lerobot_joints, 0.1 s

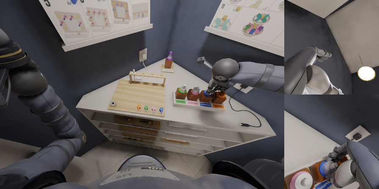R joints 114 71 -120 124 -121 96 -65, 458 -392 987, 1 -1 -100, 46 -89 1, 23, tips 9 26 124, 25 64 126, 5 64 125, -10 43 56, -22 42 51. L joints 30 12 8 141 -27 1 108, 343 219 1435, 32 -63 70, 21 -68 -71, 96, tips 15 12 123, 21 -106 124, 4 -106 125, -13 -107 122, -28 -104 102. Torso joints 689. Camera 125 -3 1394, 62 -3 -78, -4 -100 0
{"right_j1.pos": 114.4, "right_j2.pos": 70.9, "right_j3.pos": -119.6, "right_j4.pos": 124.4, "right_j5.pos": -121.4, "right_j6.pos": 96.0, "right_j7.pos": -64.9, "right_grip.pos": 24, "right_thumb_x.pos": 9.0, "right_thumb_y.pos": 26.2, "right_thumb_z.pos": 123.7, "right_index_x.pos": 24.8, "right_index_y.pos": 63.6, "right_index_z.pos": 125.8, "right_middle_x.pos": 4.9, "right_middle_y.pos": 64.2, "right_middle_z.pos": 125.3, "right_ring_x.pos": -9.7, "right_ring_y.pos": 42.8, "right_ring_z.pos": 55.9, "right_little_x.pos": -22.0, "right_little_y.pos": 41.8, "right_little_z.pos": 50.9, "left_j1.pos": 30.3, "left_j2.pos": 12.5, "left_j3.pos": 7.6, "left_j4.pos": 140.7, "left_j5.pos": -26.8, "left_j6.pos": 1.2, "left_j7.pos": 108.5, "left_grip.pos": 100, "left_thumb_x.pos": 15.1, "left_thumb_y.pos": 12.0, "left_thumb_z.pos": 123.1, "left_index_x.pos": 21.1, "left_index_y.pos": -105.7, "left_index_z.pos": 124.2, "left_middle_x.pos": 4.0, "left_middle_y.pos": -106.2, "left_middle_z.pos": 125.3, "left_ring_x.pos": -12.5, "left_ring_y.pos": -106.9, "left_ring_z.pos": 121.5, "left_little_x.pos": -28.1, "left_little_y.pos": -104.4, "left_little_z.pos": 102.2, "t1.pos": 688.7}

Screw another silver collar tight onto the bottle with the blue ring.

{"right_j1.pos": 113.9, "right_j2.pos": 70.2, "right_j3.pos": -119.2, "right_j4.pos": 123.8, "right_j5.pos": -120.7, "right_j6.pos": 96.9, "right_j7.pos": -63.3, "right_grip.pos": 8, "right_thumb_x.pos": 25.4, "right_thumb_y.pos": 60.3, "right_thumb_z.pos": 110.2, "right_index_x.pos": 20.7, "right_index_y.pos": 44.7, "right_index_z.pos": 118.8, "right_middle_x.pos": 5.0, "right_middle_y.pos": 48.8, "right_middle_z.pos": 118.7, "right_ring_x.pos": -9.9, "right_ring_y.pos": 42.4, "right_ring_z.pos": 56.0, "right_little_x.pos": -21.7, "right_little_y.pos": 41.8, "right_little_z.pos": 50.9, "left_j1.pos": 30.3, "left_j2.pos": 12.4, "left_j3.pos": 7.6, "left_j4.pos": 140.7, "left_j5.pos": -26.9, "left_j6.pos": 1.2, "left_j7.pos": 108.4, "left_grip.pos": 100, "left_thumb_x.pos": 15.1, "left_thumb_y.pos": 12.0, "left_thumb_z.pos": 123.1, "left_index_x.pos": 21.1, "left_index_y.pos": -105.6, "left_index_z.pos": 124.2, "left_middle_x.pos": 4.0, "left_middle_y.pos": -106.2, "left_middle_z.pos": 125.3, "left_ring_x.pos": -12.5, "left_ring_y.pos": -106.9, "left_ring_z.pos": 121.5, "left_little_x.pos": -28.1, "left_little_y.pos": -104.4, "left_little_z.pos": 102.2, "t1.pos": 688.6}
